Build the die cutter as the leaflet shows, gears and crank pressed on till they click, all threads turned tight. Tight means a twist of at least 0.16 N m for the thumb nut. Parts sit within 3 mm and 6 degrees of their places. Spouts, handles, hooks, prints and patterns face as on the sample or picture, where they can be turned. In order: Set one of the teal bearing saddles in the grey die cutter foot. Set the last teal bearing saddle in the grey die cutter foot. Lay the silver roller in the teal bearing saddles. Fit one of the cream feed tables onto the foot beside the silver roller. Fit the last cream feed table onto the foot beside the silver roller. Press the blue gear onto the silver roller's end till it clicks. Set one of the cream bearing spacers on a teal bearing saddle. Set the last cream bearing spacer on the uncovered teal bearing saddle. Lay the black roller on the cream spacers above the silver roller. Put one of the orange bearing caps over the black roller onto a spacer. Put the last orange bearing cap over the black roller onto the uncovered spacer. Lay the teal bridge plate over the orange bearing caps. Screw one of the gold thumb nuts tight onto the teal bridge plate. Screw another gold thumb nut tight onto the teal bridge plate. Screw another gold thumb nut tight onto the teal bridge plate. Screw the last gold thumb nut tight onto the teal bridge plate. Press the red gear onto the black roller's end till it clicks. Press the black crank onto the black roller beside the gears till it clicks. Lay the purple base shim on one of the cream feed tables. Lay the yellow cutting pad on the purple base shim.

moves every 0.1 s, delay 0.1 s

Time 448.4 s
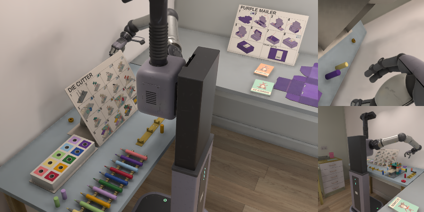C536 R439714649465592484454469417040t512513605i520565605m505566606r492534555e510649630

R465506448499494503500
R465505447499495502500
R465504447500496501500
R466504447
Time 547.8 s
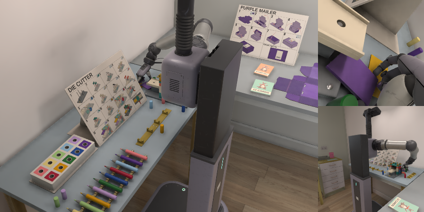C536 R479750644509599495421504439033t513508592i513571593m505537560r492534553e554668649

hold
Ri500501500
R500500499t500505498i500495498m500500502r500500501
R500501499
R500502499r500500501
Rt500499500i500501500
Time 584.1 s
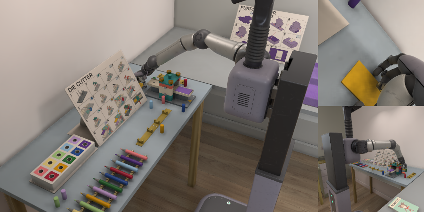C536 R470751640500600500417500556032t514508592i513570592m505536563r492534555e549665608

Rt500506499i500495500
Rt500503500i500498500
Rt500504499i500496499m500500498r500500498
Rm500500497
Rt500505499r500500497
Ri501495499m500500497
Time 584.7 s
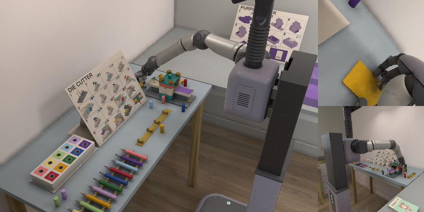C536 R470751640500600500417500556026t513513590i513567591m505536561r492534554e549666608

hold
R500499499m500500498r500501498
R500495499
R500492499
R501488500i500494499m500501499r500500499
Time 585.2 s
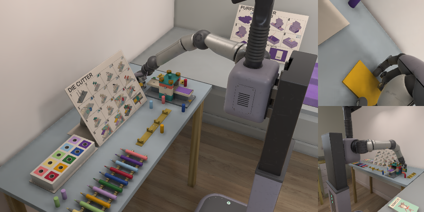C536 R470751640500600500417500556026t513513590i513567591m505536558r492535551e549666608

R501487499
R501486499t501505499i501492498m500500498r500501498
R500487499
R500487499t500506499m500500498r500501498
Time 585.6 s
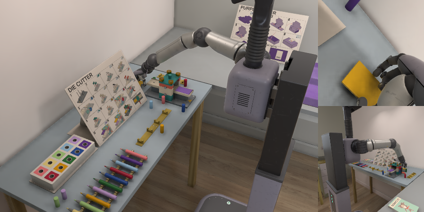C536 R470748640500600500417500556026t514513591i513567591m505537556r492535550e550663608

R500490499
hold
Rm500501498r500500499
hold
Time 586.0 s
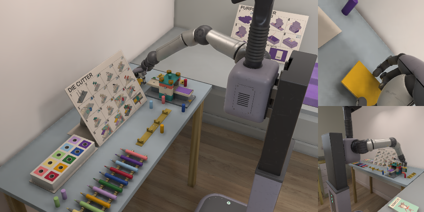C536 R470744640500600500417500556027t514513591i513567591m505537554r492536548e551660609

hold
R503492497500497500500
R507483494500494500500
R512471491501489500500e522475513
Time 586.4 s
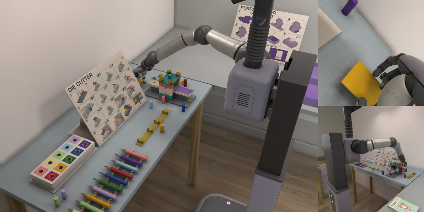C536 R470744640500600500417500555027t514513591i513567591m505538553r492536547e551660609

R517462488501485500500
R523458484500481500500
R529459480500479499500
R534462477500477499500
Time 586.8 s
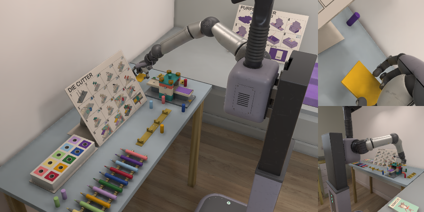C536 R475734637500600501409500542027t514513591i513567591m505538553r492536547e559651614

R537466475500476499500
R539471473499475500500
R539476473499476500500e555503517
R540480473500476500500
